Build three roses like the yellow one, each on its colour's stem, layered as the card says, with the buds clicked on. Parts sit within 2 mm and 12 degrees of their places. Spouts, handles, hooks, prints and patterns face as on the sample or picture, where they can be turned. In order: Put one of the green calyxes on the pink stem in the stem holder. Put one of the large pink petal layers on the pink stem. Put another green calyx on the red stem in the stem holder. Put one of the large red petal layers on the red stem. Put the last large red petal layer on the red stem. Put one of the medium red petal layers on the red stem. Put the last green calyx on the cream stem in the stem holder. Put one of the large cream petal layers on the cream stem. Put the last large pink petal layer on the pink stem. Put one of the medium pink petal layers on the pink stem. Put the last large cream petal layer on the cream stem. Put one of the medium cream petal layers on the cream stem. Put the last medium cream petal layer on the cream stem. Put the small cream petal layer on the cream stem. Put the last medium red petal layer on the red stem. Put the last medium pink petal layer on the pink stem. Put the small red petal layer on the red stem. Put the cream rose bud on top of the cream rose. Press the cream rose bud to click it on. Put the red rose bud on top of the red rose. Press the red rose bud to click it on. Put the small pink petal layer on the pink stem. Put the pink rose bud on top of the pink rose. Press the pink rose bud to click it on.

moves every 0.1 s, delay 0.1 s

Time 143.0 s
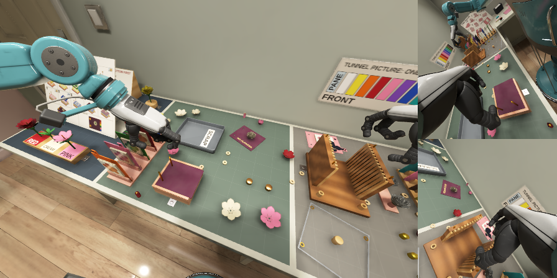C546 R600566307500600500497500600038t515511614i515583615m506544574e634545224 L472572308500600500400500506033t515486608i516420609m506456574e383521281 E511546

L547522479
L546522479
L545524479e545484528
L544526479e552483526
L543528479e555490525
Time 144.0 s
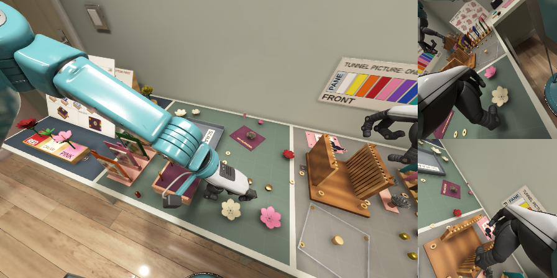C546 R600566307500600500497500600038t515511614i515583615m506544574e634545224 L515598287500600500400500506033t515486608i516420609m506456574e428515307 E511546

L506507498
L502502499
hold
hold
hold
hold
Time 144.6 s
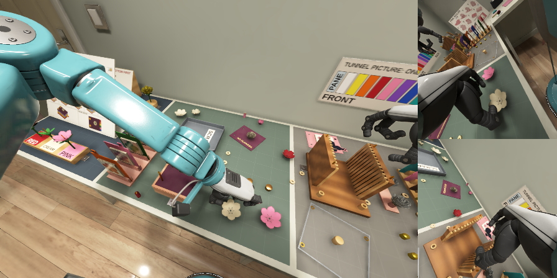C546 R600566306500600500497500600038t515511614i515583615m506544574e634545224 L517600286500600500400500505033t515486608i516420609m506456574e431520309 E511546

hold
L499508500
L499515499500501501500
L499518500
L500516500
L500513500
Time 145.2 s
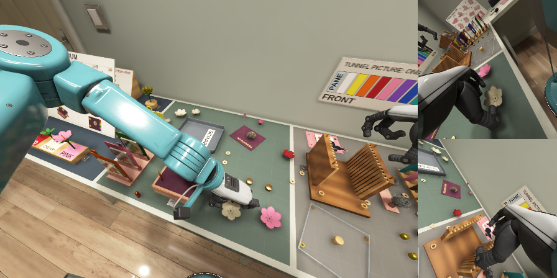C546 R600566306500600500497500600038t515511614i515583615m506544574e634545224 L517606286499600500400499506033t515486608i516420609m506456574e432524310 E511546

L500509500
L500505500
hold
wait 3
L499501500t501495498i501505498
hold
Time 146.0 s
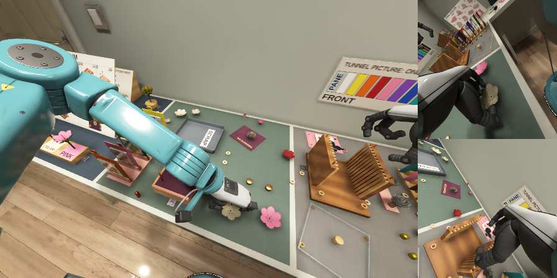C546 R600566306500600500497500600038t515511614i515583615m506544574e634545224 L517609286500600500400500506033t515486608i516420609m506456574e432528311 E511546

L500501499500499499500t501495498
Lt500496499i500503500
L500500500500500500500t500498500i500502500m500500499
Lt500499500m500500497
Lt500499500i500502500
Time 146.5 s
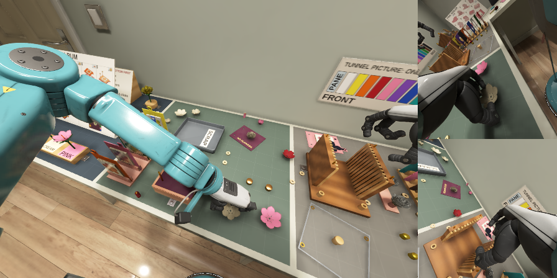C546 R600566306500600500497500600038t515511614i515583615m506544574e634545224 L517610286500600500400500505024t516480606i516426607m506456574e432529311 E511546

Lm500500497
Lt500498500m500500497
Lm500500497
hold
Lt500498500i500502500
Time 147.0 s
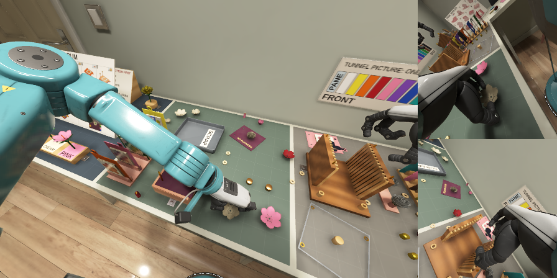C546 R600566307500600500497500600038t515511614i515583615m506544574e634545224 L517610286500600500400500506023t516480606i517427607m506456569e432529311 E511546

hold
Li500501500
L500498500t500499500m500500501
L500494500m500500502
L500490500
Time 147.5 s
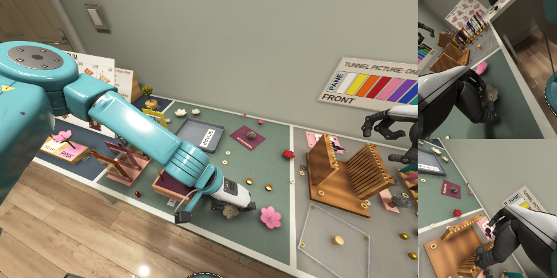C546 R600566306500600500497500600038t515511614i515583615m506544574e634545224 L517609286500600500400500506021t516478606i517428607m506456569e432529311 E511546

L500487499m500500502
L500486499
L500487500m500500502
L500492501t500501500
hold
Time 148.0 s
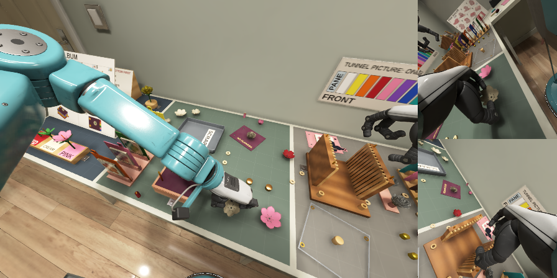C546 R600566307500600500497500600038t515511614i515583615m506544574e634545224 L517602286500600500400500506020t516478606i517428607m506456572e431522310 E511546

L500500500i500499500
hold
hold
L493494504e493488496
L484487509m500500501
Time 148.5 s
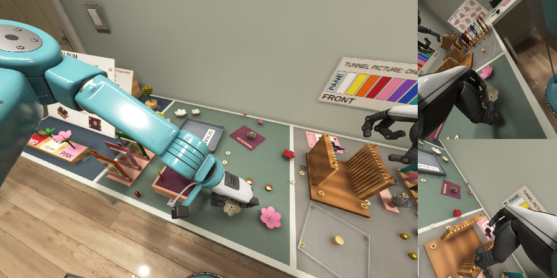C546 R600566306500600500497500600038t515511614i515583615m506544574e634545224 L517602286500600500400500506022t516479606i517427607m506456572e431522310 E511546

L472478515
L463472520e456473478
L459469522e446487475
L458469521e442503474
L457470521e445510472
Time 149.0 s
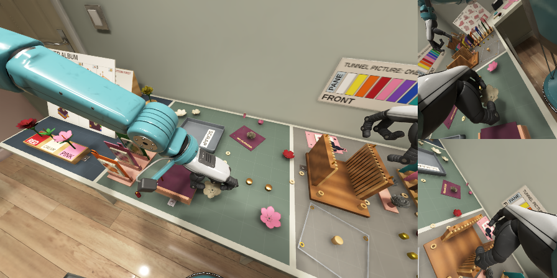C546 R600566307500600500497500600038t515511614i515583615m506544574e634545224 L501591294500600500400500505022t516479606i517427607m506456573e413511301 E511546

L456471522
L455472522
L454473521
L453475521
L453476521e476511474
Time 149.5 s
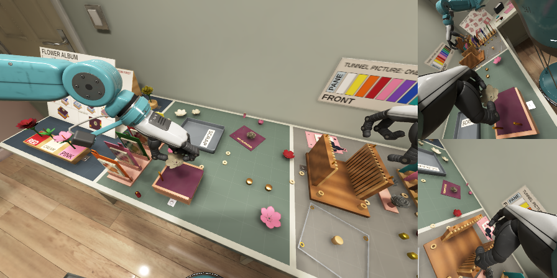C546 R600566307500600500497500600038t515511614i515583615m506544574e634545224 L478576306501600500400501506022t516479606i517427607m506456573e387519286 E511546

L452477521500499501500e482508477
L451478521500497501500e484508478
L452482520500492501500
L454487519499486501500
L458493517499482501500
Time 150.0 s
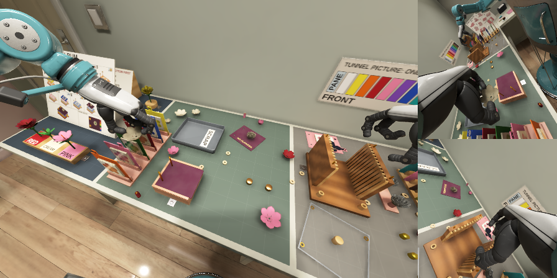C546 R600566307500600500497500600038t515511614i515583615m506544574e634545224 L454564316501600501400501500022t516479606i517427607m506456573e376525272 E511546

L462497515500481501500
L464500514500480501500
L464501514500480501500
L464501513500481501500
L465502512500481501500
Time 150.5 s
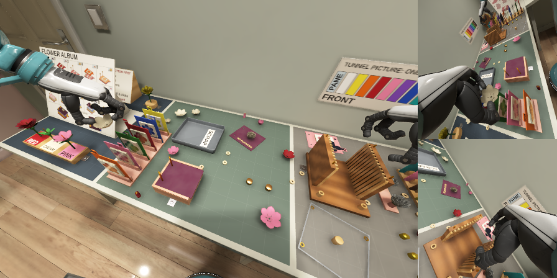C546 R600566307500600500497500600038t515511614i515583615m506544574e634545224 L433562324501600500406501466022t516479606i517427607m506456573e371533262 E511546

L465503513500481501500
L465505512500481500500
L464506512500481500500
L464506512500481501500
L465506512500481501500
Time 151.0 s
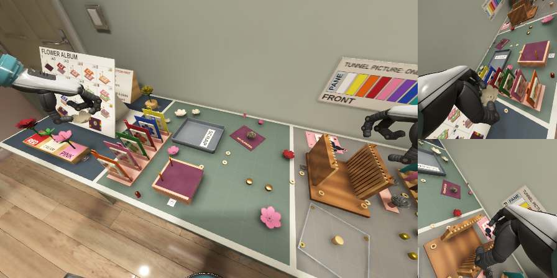C546 R600566307500600500497500600038t515511614i515583615m506544574e634545224 L414564331501600500423500436022t516479606i517427607m506456573e368539255 E511546

L465507511500481501500
L464507510500481500500
L464506510500480500500e500508494
L464507511500481501500e501508496
L464507511501481501500
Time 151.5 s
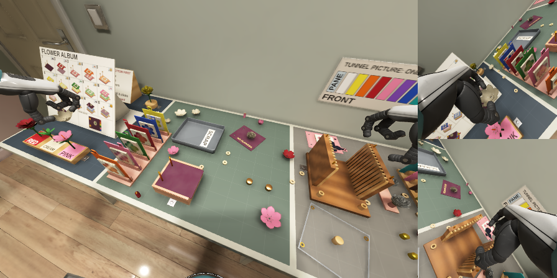C546 R600566306500600500497500600038t515511614i515583615m506544574e634545224 L395567337501600499451500413022t516479606i517427607m506456573e367542251 E511546

L464507510501481500500
L464508509500481500500
L464509510500481501500
L464508510500481501500
L464508509500481501500
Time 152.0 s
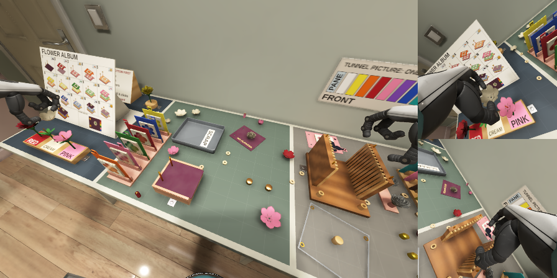C546 R600566307500600500497500600038t515511614i515583615m506544574e634545224 L376572342501600500484500401022t516479606i517427607m506456573e367544250 E511546

L465508509500481501500
L469509507500483500500
L474510506501486500500
L481509504501490501500
L487507503500494501500
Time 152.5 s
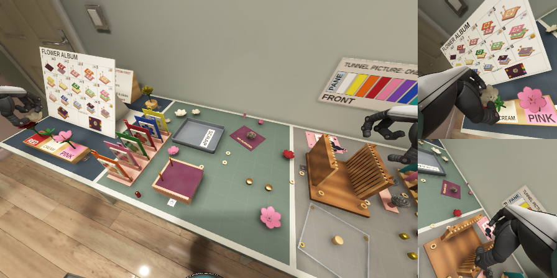C546 R600566307500600500497500600038t515511614i515583615m506544574e634545224 L358576346501600500516500401022t516479606i517427607m506456573e367542252 E511546

L494504502500497500500
L498501501500499500500
L500500499
hold
hold
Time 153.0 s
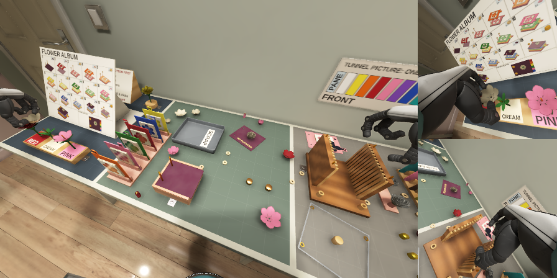C546 R600566307500600500497500600038t515511614i515583615m506544574e634545224 L355578347500600500521500402022t516479606i517427607m506456573e368542253 E511546

hold
hold
L501508500501500499500
L501515500501500497500
L500517500501500497500
L500514500501500497500
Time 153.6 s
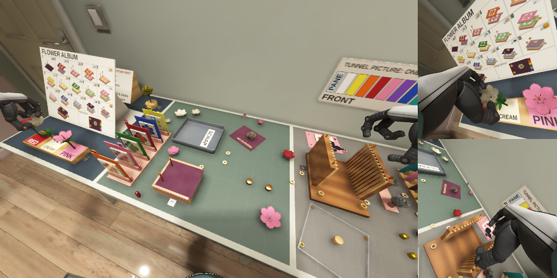C546 R600566307500600500497500600038t515511614i515583615m506544574e634545224 L355582347503600501521500402022t516479606i517427607m506456573e368542252 E511546

L500510501
L499506501
L499504501
L500504500
L500505500
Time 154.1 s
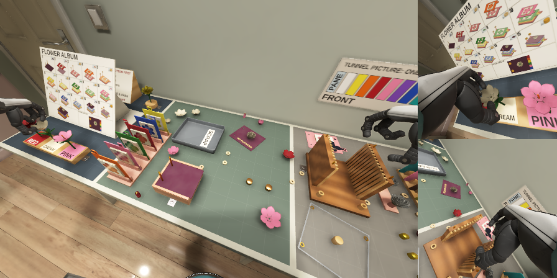C546 R600566307500600500497500600038t515511614i515583615m506544574e634545224 L355587348505600501521500402022t516479606i517427607m506456573e367543252 E511546

L500506500
L500507500
L500507500
L500507500
L500506500
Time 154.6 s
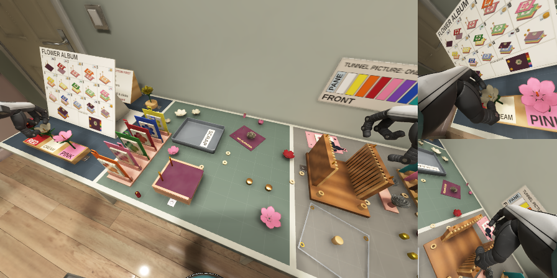C546 R600566307500600500497500600038t515511614i515583615m506544574e634545224 L355590347505600501521500402022t516479606i517427607m506456573e367543252 E511546

hold
L500501500
hold
hold
hold
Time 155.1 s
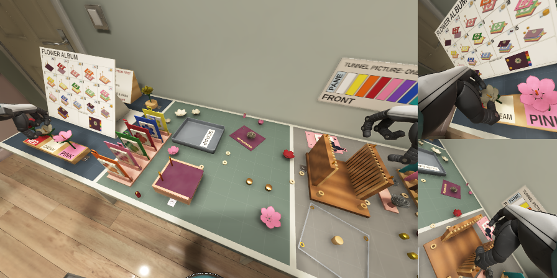C546 R600566307500600500497500600038t515511614i515583615m506544574e634545224 L355591348505600501521500402022t516479606i517427607m506456573e367543252 E511546

hold
hold
hold
hold
hold
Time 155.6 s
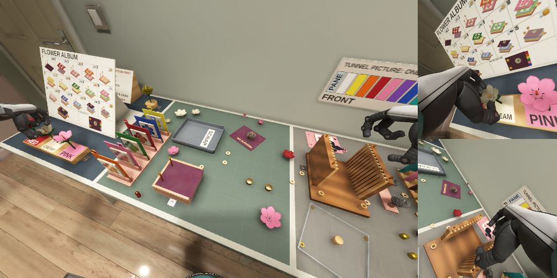C546 R600566307500600500497500600038t515511614i515583615m506544574e634545224 L355591347505600501521500402022t516479606i517427607m506456573e367543252 E511546

hold
Lt500502502i500498502
Lt499506504i499494505m500500501
Lt499510507i499491506
Lt499509506i499492506
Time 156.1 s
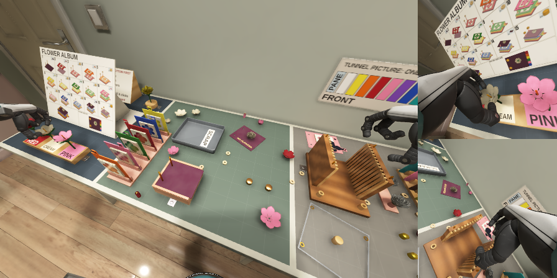C546 R600566307500600500497500600038t515511614i515583615m506544574e634545224 L355591347505600501521500402027t516482609i516424611m506456574e367543252 E511546

Lt499506504i499495503
hold
L500499500
hold
L500497500
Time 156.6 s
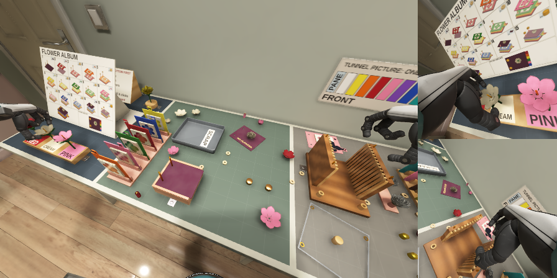C546 R600566307500600500497500600038t515511614i515583615m506544574e634545224 L355591347505600501521500402038t515490614i515417615m506456574e367543252 E511546

L500496500
L500495500
L500495500
L500494500
L500492500
